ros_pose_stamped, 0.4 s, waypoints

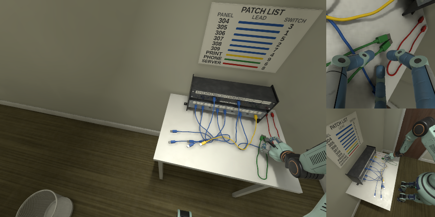R 484 -271 32, 71 -6 -70, 29 -89 36, 26, tips 0 -21 147, 18 11 146, -18 10 147. Base. Camera 47 226 758, 61 13 -79, 21 -98 0
pose: {position: {x: 0.4839, y: -0.2712, z: 0.0316}, orientation: {x: 0.899, y: 0.207, z: 0.368, w: 0.116}}
gripper: {position: 0.0257}
thumb: {thumb_x: 0.0000, thumb_y: -0.0209, thumb_z: 0.1466}
index: {index_x: 0.0177, index_y: 0.0106, index_z: 0.1464}
middle: {middle_x: -0.0182, middle_y: 0.0104, middle_z: 0.1467}
base: {forward: 0.0000, left: 0.0000, turn_left: 0.000}

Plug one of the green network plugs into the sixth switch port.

pose: {position: {x: 0.4999, y: -0.2650, z: 0.0225}, orientation: {x: 0.899, y: 0.207, z: 0.369, w: 0.116}}
gripper: {position: 0.0259}
thumb: {thumb_x: 0.0000, thumb_y: -0.0217, thumb_z: 0.1462}
index: {index_x: 0.0183, index_y: 0.0106, index_z: 0.1464}
middle: {middle_x: -0.0188, middle_y: 0.0111, middle_z: 0.1462}
base: {forward: 0.0001, left: 0.0000, turn_left: 0.000}
